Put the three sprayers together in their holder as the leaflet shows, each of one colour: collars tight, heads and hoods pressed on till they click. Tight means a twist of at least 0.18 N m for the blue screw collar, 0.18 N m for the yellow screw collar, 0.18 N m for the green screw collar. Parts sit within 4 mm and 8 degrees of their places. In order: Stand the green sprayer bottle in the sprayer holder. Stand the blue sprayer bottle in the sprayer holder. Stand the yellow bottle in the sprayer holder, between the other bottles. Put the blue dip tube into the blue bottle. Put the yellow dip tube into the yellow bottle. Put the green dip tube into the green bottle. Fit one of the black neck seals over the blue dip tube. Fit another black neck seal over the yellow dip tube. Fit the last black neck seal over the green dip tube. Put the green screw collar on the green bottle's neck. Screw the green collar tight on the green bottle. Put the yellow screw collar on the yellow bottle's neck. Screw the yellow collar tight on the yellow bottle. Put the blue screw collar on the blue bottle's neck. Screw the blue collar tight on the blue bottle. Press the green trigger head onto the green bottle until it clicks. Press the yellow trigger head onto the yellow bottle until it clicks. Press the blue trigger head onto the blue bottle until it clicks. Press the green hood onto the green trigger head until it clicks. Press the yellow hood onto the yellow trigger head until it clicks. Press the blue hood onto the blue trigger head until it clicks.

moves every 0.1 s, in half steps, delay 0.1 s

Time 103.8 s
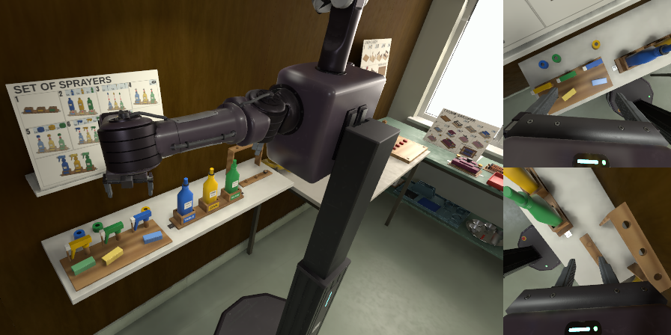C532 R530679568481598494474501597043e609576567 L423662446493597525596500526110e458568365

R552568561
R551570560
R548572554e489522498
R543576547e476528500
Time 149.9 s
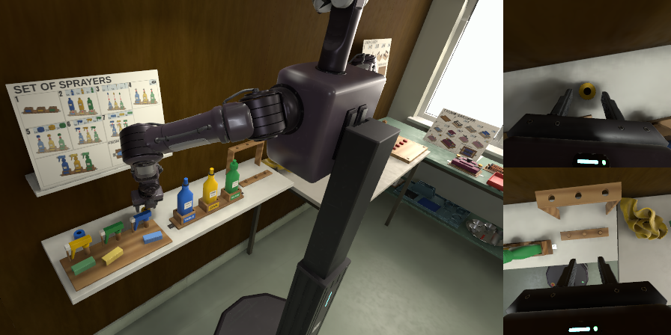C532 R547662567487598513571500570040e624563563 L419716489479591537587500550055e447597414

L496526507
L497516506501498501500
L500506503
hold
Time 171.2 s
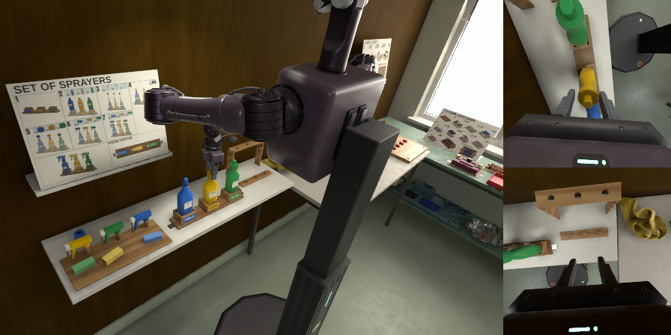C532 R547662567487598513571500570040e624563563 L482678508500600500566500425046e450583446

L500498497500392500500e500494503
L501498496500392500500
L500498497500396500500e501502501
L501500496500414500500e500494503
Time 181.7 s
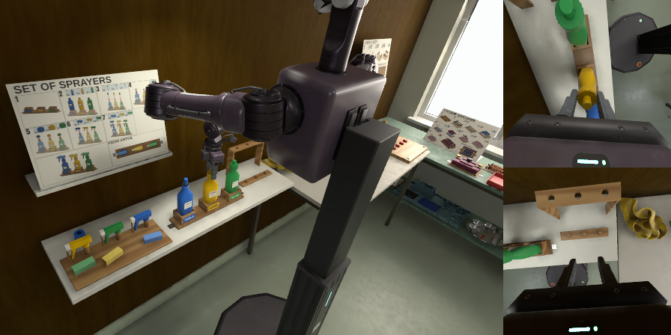C532 R547662567487598513571500570040e624563563 L482678508500600500521500402035e451578449

L501498499500616500500
L500498497500616500500
L500498497501618501500e508462518
L501498496501618501500
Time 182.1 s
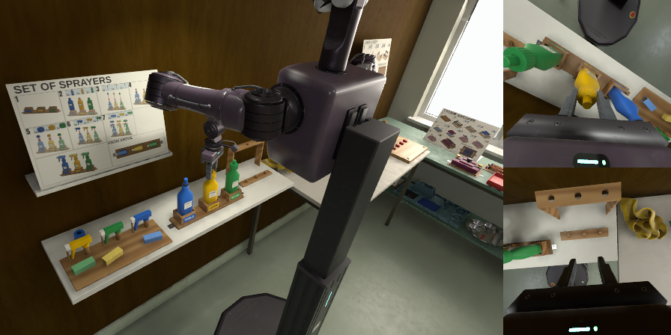C532 R547662567487598513571500570040e624563563 L482678508500600500448500414035e452571452

L501498496500616500500
L500498494500616500500
L500498494500616500500
L498498496499616501500e520464526
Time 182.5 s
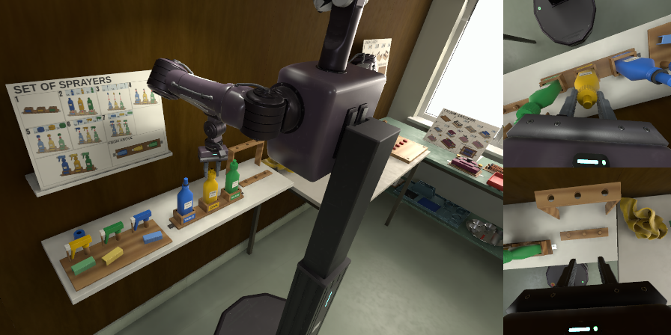C532 R547662567487598513571500570040e623563563 L482678508500600501401500483035e453564455

L499498499499618501500e517474520
L500498497501618501500e510488512
L498498496501612501500e501496501
L498498496501594501500e503500503
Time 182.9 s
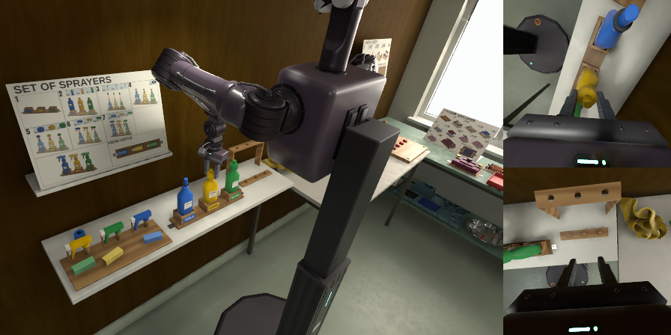C532 R547662568487598513571500570040e623563563 L482678508500600500423500564036e455560457

L497500497500570500500e499506499
L500498500500540500500
L500498500500516503500
hold
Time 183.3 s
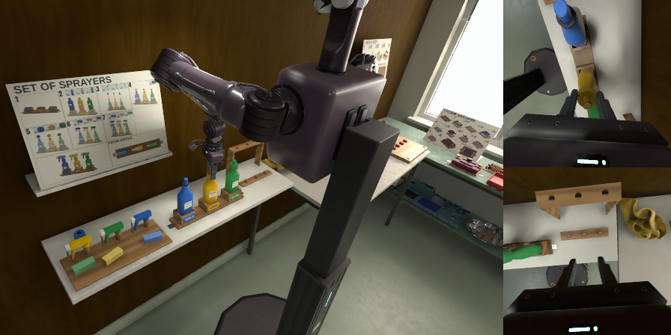C532 R547662567487598513571500570040e624564563 L482678508500600500457500590035e455560457

L500500497
L500500497501498499500
L500500497501486499500
L500500497500476500517
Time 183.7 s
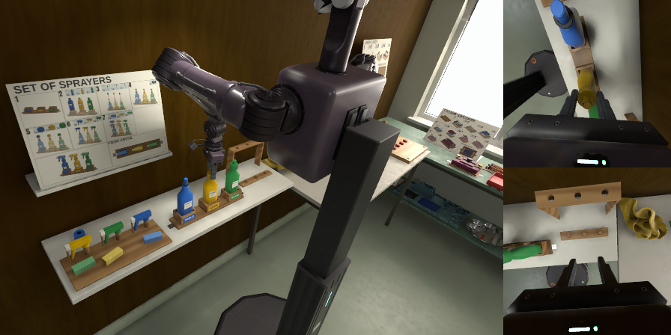C532 R547662567487598513571500570040e624564563 L482678508500600500455500590035e455561457

L500498497500482500500
hold
hold
L501498496
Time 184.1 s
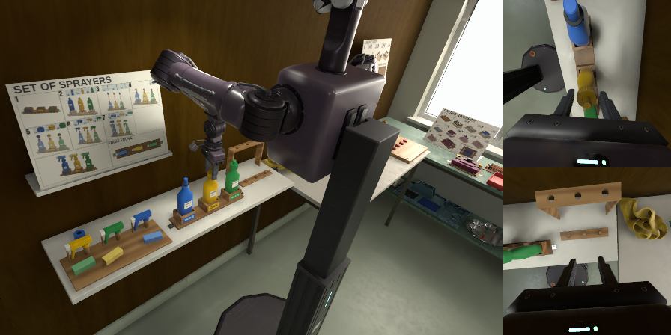C532 R547662567487598513571500570040e624564563 L482678508500600500447500585052e455561457

L501484496
L498466496501496501500
L494440486500484503500
L492426479499474501500
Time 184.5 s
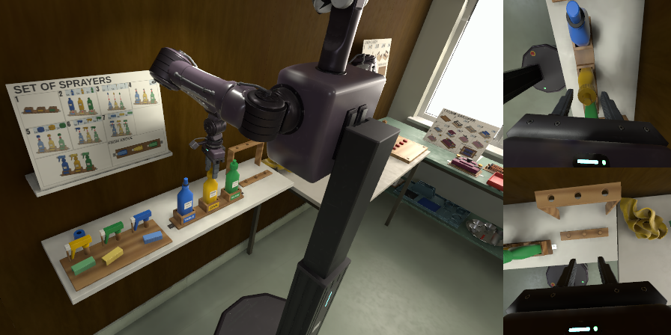C532 R547662567487598513571500570040e624564563 L482673508499600500444499583052e454557454

L495448482499482501500
L500482492500494500500
hold
hold
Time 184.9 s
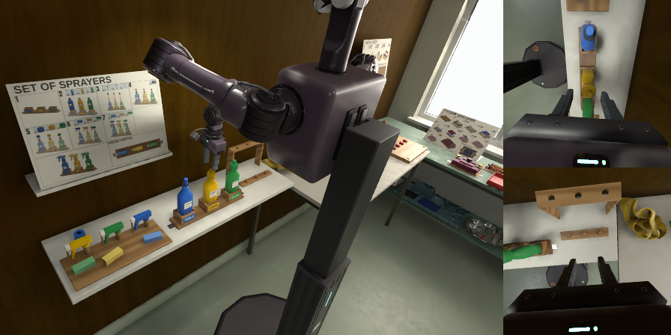C532 R547662567487598513571500570040e624564563 L481664505499600500436499577052e452554451

hold
hold
L489474471496460502500
L475450447493422505503
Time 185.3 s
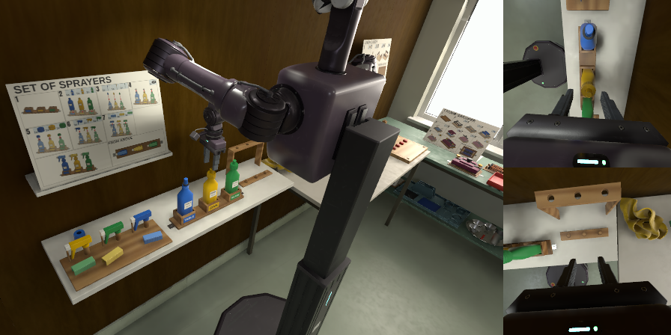C532 R547662568487598513571500570040e624564563 L481664505499600499433500574052e451553449

L470450441493408505500
L470464441492406503500
L467476441490408502500
L465484441489408501500e480504447
